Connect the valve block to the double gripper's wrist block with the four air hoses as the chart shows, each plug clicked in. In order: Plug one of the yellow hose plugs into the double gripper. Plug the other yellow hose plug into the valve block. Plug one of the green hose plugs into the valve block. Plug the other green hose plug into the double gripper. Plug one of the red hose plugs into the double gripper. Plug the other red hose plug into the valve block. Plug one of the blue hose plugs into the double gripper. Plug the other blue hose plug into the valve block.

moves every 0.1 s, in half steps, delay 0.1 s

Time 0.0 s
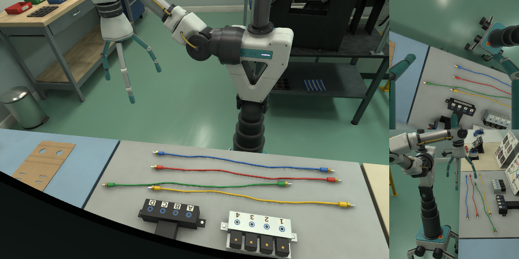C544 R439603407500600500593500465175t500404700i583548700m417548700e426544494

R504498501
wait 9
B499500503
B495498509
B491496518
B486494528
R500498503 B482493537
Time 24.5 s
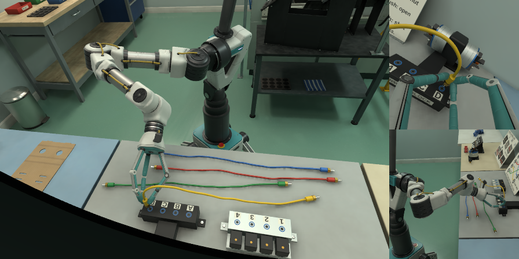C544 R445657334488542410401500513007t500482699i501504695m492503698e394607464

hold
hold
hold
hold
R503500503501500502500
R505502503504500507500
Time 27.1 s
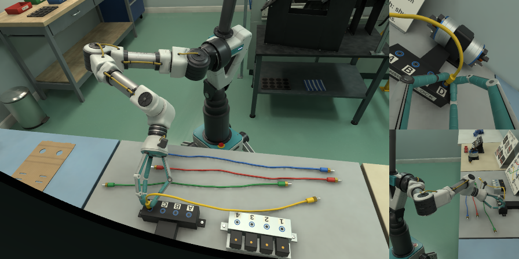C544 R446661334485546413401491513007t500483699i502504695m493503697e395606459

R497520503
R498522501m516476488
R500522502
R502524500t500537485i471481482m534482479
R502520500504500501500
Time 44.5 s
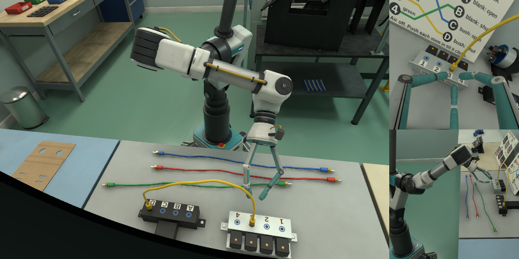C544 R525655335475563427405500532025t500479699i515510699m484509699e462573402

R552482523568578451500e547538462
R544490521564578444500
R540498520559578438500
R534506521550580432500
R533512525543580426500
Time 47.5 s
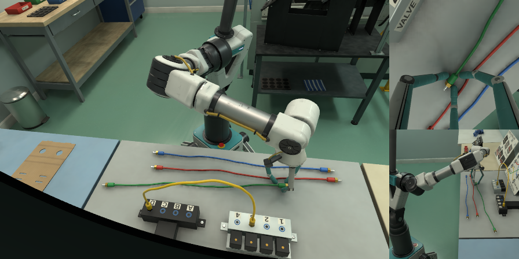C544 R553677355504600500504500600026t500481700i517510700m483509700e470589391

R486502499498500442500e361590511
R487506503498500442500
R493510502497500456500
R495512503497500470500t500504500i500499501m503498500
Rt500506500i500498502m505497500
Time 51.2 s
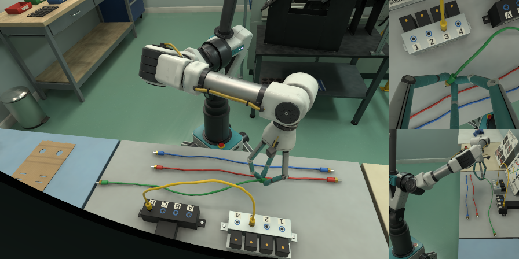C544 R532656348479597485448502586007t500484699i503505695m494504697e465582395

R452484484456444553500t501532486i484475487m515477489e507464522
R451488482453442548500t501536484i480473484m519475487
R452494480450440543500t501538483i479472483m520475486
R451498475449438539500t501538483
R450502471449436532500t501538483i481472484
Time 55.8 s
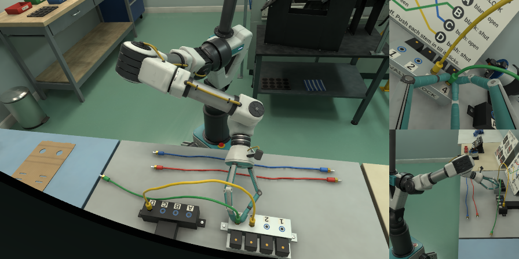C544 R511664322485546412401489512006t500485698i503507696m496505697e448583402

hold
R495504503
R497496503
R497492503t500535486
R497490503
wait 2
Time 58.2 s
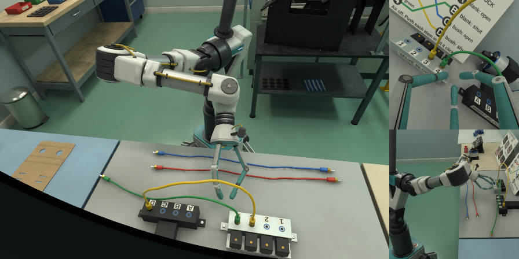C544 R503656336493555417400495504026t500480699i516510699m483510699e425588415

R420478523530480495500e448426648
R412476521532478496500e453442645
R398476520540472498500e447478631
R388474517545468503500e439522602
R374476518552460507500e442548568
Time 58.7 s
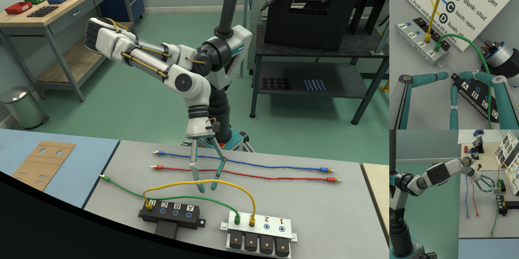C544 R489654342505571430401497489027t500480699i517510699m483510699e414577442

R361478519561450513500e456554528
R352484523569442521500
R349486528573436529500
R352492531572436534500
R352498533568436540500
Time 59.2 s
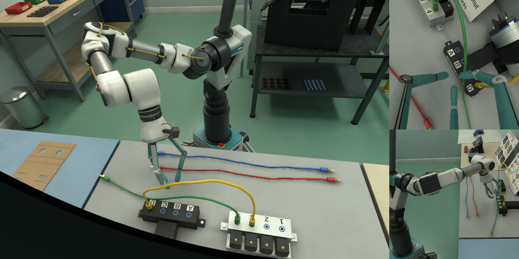C544 R462652347513593466409497459027t500480699i517510699m483510699e406585449

R351502535563440545500
R351508537558442550500
R351514537551448550500
R350520539543452550500
R356526538534460544500
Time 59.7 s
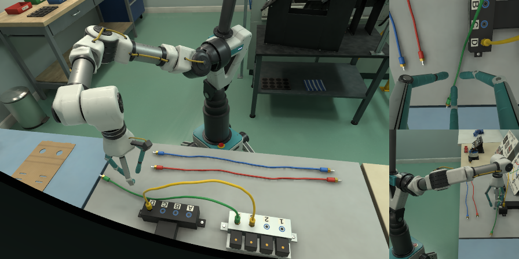C544 R431654356490599508433499426027t500480699i517510699m483510699e412583437

R367526537524470535500
R387524532515480524500
R413520526509488515500
R442514518
R468506511
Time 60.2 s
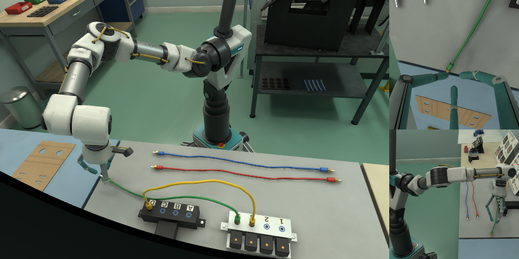C544 R404659362467592520449500414027t500480699i517510699m483510699e414580437

hold
R495498503500498502500
R499498504
hold
hold
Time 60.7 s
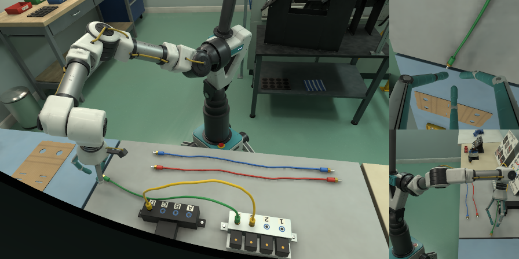C544 R400660363465591520451500413027t500480699i517510699m483510699e413581438

R502506507t500502500i499499500m502499500
R503516511t500507498i492495498m509495498
R504536517t500503499i497498499m503498499
R505550522t500498501i502501501m498501501
R507558522
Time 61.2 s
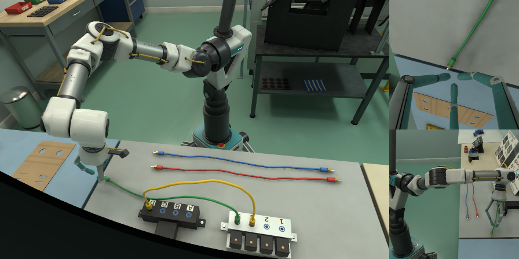C544 R400663364464591520451500413015t500485698i512507698m488507698e413581439

R505558520m497502501
R502548515
R502538509
R501530504
R501524502
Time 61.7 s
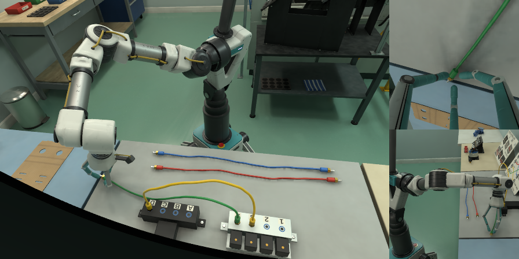C544 R401673367464591520451500413025t500481700i516509699m483510699e411583439

R501518504
R499512504
Ri504501502
R499508504
Rt500503500i504500503m502499500
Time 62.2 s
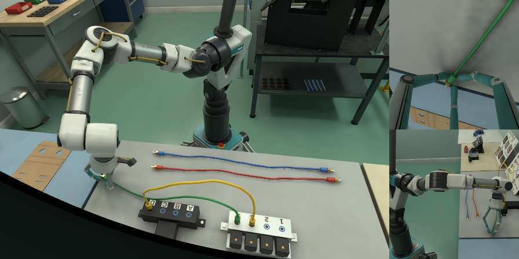C544 R401676367465591519451500413022t500481700i512509697m483510699e410584439

Rt500506500i501499503m504498500
Ri501498503m504498500
Rt500500499i506501502m504497500
Rt500505498i501497500m504497498
Rt500512496i493493497m511493495
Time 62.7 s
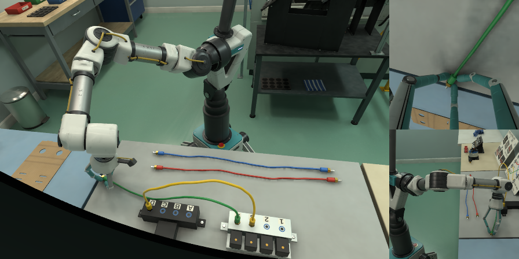C544 R402677367465592519451500413016t500483700i508508698m487508700e410585439

Rt500518494i486489494m518489492
Rt500519494i485488494m515489494
Rt500517494i488486494m508490496
R498498501i489486494m506489496
R498496501
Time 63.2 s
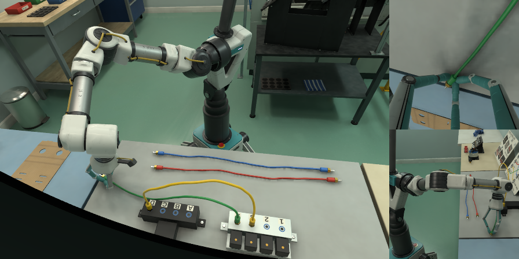C544 R402677368465591520451500413008t500485699i504508697m495507697e410585438

R497490503i490485494
R499482504
R499468504t500515495i494486495m503490498
R501460504t500513496i498488497m499492499
R501466504
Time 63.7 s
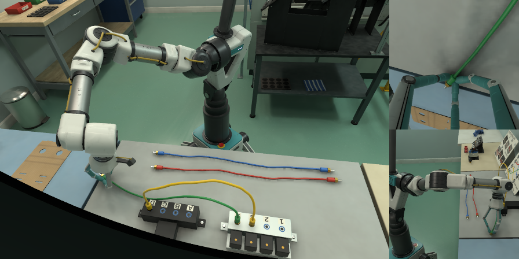C544 R401675367465591520451500413008t500485699i504507697m494506697e411584439

R501478502i498488497m499493500
Rt500515496m499493500
hold
Rt500516495i498487497m498493499
hold
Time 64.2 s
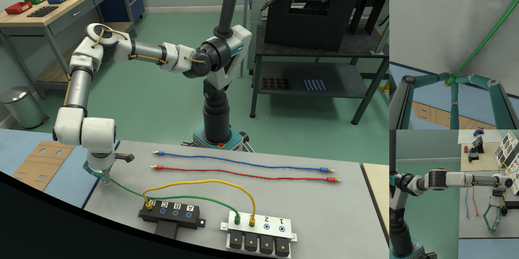C544 R401671367465591520451500413009t500484700i505506697m493505698e411583440

R501496502498502500500t501520492i495486495m501490498
R510488500497504497500t501527489i486480490m511484494
R524478496494510492500t501529488i484478489m512483493
R549462487486518480500t501529488i485478489m512483492
R573448481479526470500
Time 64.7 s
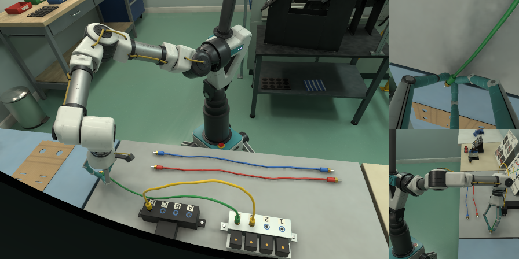C544 R402671367465592520450500413008t500484699i503506696m494505697e411582440

R593434476469534459500t501529488i486478489m511483493
R604430472462540453500
R610432472453544449500
R610438472447546448500t501530487i485476488m512482492
R606448473443546449500t501534485i481474485m515479490
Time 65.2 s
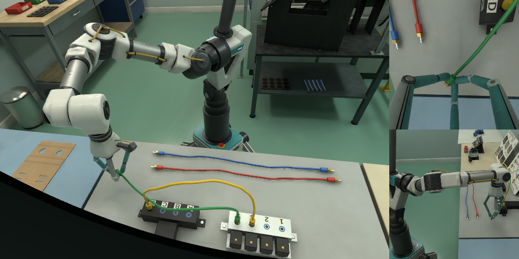C544 R421660361493600504431498427007t500484699i503506696m494505697e407584447

R601458474438548451500t501536484i478472483m519477488
R598470473435548455500t501536484i476471481m521476486
R596478472434550461500t501536484i477471482
R594486472432550466500t501536484i479471482m520477487e482522580
R592492471431552470500e489514559
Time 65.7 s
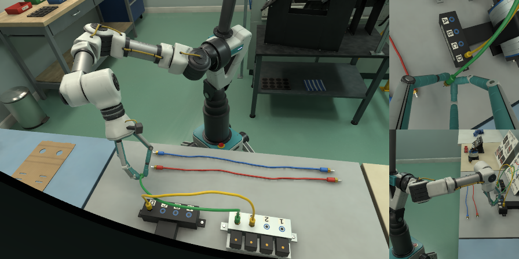C544 R442652352517591462411497454007t500484699i501505695m493504697e400590465

R583498473436550478500i481471482e499498531
R576500476440546483500e499502496
R571506472447544489500i482470483m520479487e496520451
R567514463451544492500e494546402
R560518449452544494500i483470484m519479488
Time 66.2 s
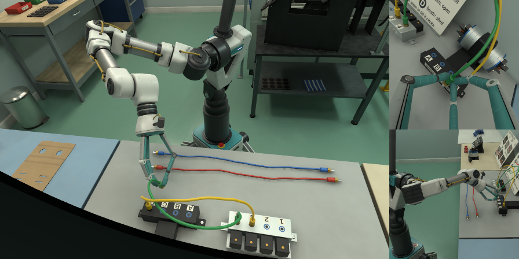C544 R456651344510567427401497484007t500483699i500504695m492503697e399591470

R548520442458540496500
R536520445466530498500
R521518458478520499500t500538483i484469484m518479489
R511514472t500537483i485470485m517480489
R503508486t501530488i493478492m509483494
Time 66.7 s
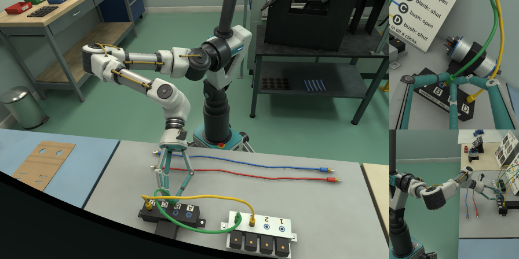C544 R465655333491544411401500510007t500483699i500504695m492503697e399602447

Rt501528489i494479493m508484495
hold
Rt501531487m508484494
hold
hold
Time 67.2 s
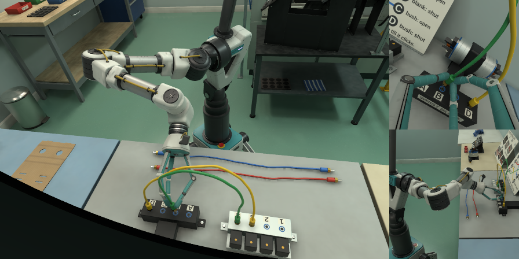C544 R465656330489542410401500513007t500483699i501505695m492503698e400604443

hold
R501498502501500504500
R503498503502500509500
R506500501504500516500
R506502501507500520500
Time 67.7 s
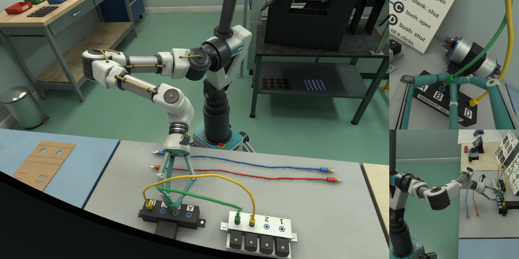C544 R466657330488542410401498513007t500483699i501505695m492503697e401604442

R506504501507500520500
R506506501506500516500
R503508503
R501508502
R501506502
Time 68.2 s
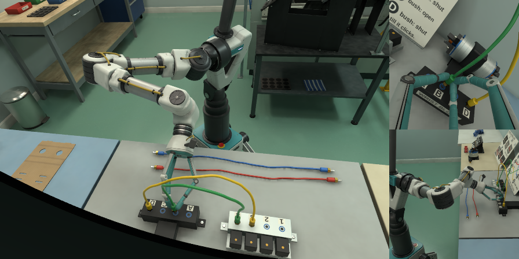C544 R466658330483545412402487512007t500483699i501505695m492503697e402604437

R501506502
hold
hold
Rt500531487i492477491m511482493
Rt500534485i489474489m515480491
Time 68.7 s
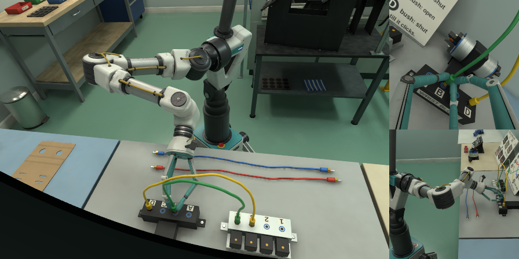C544 R466659330483545412402486512007t500483699i501505696m492503697e403605437

Rt500537483i485472486m518478488
Rt500539482i484471485m520477487
hold
R501502502m519478488
R500508502502500500500
R500514502504500501500i485470485
R498518501
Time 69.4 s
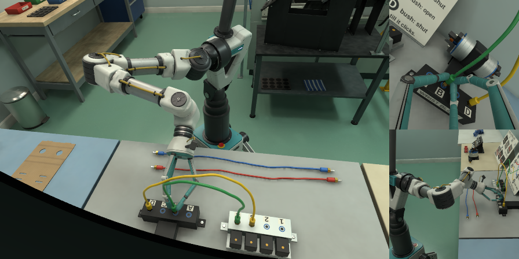C544 R466660330483545412402486512007t500483699i501505695m492503697e403605437

R495522503i486469485m517478488
R495520503
R495520503
R498520501504502501500
R500522502
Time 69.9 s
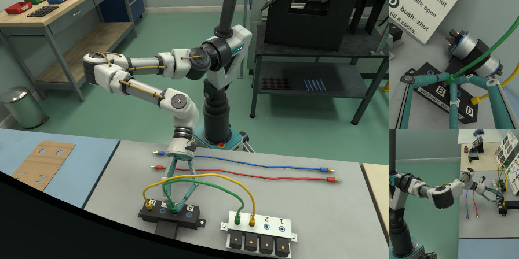C544 R466661330483545412402486512006t500483699i501504695m493503697e403605436

R501522502i486470486m516477489
R501524502t500537485i472480482m533482480
hold
hold
hold
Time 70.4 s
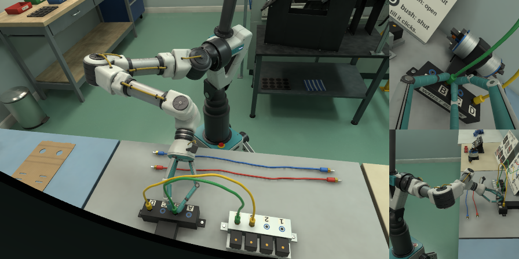C544 R466663330482545413402486512006t500484699i501506695m494505697e403605435

R497506503t500535485
R497496503
R497492503i472478482
R497488503502500500500
hold
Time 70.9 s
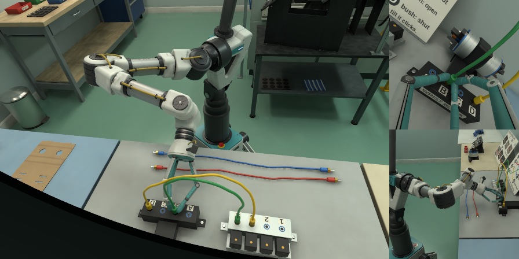C544 R467663330482546413402486512007t500485699i501506695m494505697e403605435

R497490503
hold
hold
Rt500518494i486489493m518489492
R497494503t500499500i500500501m501500500
R499492506i501500500m499501500
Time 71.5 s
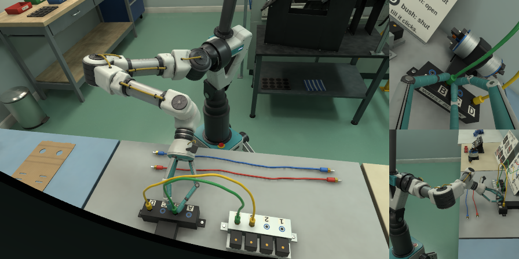C544 R466663330483547413402486512007t500484699i500506695m493504697e403605436

R500492510t500499500i501501500
R502488523t500500499i502501499m499501499
R505482538t500502499i500500499m501500499
R504472557503496495500t500499499i502501500m498502500
R501466570507492489500t500498500i506502501m496503501
